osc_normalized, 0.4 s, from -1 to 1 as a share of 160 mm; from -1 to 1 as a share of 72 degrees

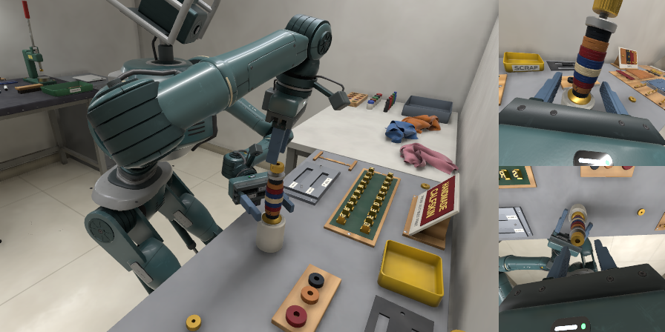R 360 -223 239, -15 3 -99, -15 -99 -1, 46. L 365 -217 97, 64 -77 -4, -77 -64 1, 72. Base. Camera 412 -758 478, -17 87 -46, 98 22 5

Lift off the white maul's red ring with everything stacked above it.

[-0.012, -0.148, -0.006, 0.067, 0.107, -0.601, 0.16, -0.001, 0.001, 0.022, -0.019, -0.018, 0.000, 0.38, 0.000, 0.000, 0.000]
